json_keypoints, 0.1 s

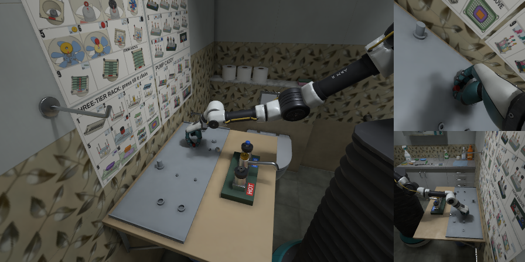R 535 -550 31, 0 0 -100, 86 -50 0, 12, tips 15 33 124, 24 60 126, 6 58 126, -10 41 58, -21 41 53. Base. Camera 641 253 638, -13 -83 -55, -98 17 -3
{"arm": {"points": [534.8, -550.5, 151.3, 521.2, -542.4, 31.3, 548.4, -558.2, 31.2], "thumb": [15.0, 32.6, 124.4], "index": [24.3, 60.2, 125.6], "middle": [5.7, 58.0, 125.6], "ring": [-10.0, 41.1, 58.3], "little": [-21.4, 41.0, 53.0]}, "base": [0.0, 0.0, 0.000]}

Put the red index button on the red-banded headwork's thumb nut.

{"arm": {"points": [533.0, -547.6, 164.9, 524.2, -542.4, 44.9, 541.6, -552.2, 44.9], "thumb": [15.2, 40.2, 122.5], "index": [23.3, 56.3, 123.7], "middle": [5.6, 54.7, 124.3], "ring": [-10.5, 41.5, 58.1], "little": [-20.9, 41.2, 52.6]}, "base": [-0.1, 0.2, 0.000]}
